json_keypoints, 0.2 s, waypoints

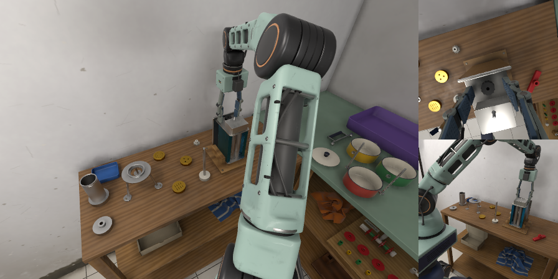R 542 -291 204, 1 0 -100, -3 -100 0, 62. Base. Camera -6 95 668, 66 -36 -66, -48 -88 0
{"arm": {"points": [540.9, -291.3, 324.4, 543.3, -250.1, 204.5, 540.8, -332.2, 204.4]}, "base": [0.0, 0.0, 0.000]}

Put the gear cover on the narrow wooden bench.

{"arm": {"points": [540.5, -290.9, 325.0, 543.7, -236.9, 205.0, 540.4, -344.9, 205.0]}}
